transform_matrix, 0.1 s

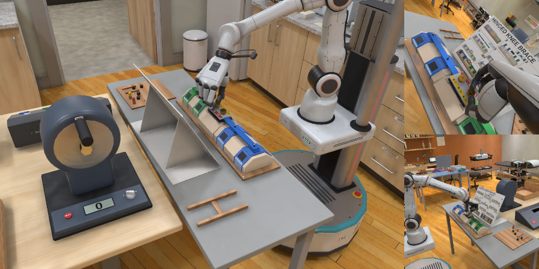R 557 -56 95, 0 0 -100, 84 54 0, 8, tips 21 45 154, 28 85 156, 9 63 99, -14 59 88, -30 58 79. Base. Camera 1107 1013 825, -34 -73 -59, -91 41 2
matrix: -0.536 0.844 0.001 0.557 0.844 0.536 -0.003 -0.056 -0.003 -0.001 -1.000 0.095; gripper: 0.008; thumb: 0.021 0.045 0.154; index: 0.028 0.085 0.156; middle: 0.009 0.063 0.099; ring: -0.014 0.059 0.088; little: -0.030 0.058 0.079
base: 0.000 0.000 0.000

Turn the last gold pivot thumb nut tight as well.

matrix: -0.536 0.844 0.001 0.557 0.844 0.536 -0.003 -0.055 -0.003 0.000 -1.000 0.095; gripper: 0.007; thumb: 0.025 0.044 0.154; index: 0.025 0.086 0.156
